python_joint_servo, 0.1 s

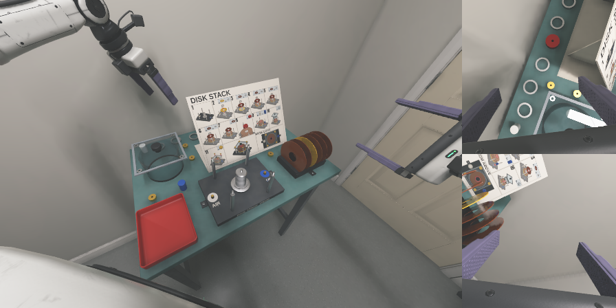R joints 51 80 -57 112 53 -8 -35, 605 -297 1118, 88 44 -18, 34 -31 89, 128. L joints 115 55 -106 67 105 -77 -9, 619 410 1120, 38 -13 -91, -34 -94 0, 128. Torso joints 396. Base. Head 15 45. Camera 149 21 1368, 69 18 -71, 25 -97 0
right.servo_j([0.882, 1.404, -0.997, 1.961, 0.927, -0.143, -0.614])
right.gripper.move(0.128)
left.servo_j([2.015, 0.954, -1.850, 1.170, 1.827, -1.337, -0.149])
left.gripper.move(0.128)
torso.move(0.396)
base.move(0.000, 0.000, 0.000)
head.move(0.255, 0.783)

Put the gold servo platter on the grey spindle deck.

right.servo_j([0.993, 1.312, -1.097, 1.936, 1.155, -0.362, -0.445])
left.servo_j([2.014, 0.955, -1.850, 1.172, 1.827, -1.336, -0.149])
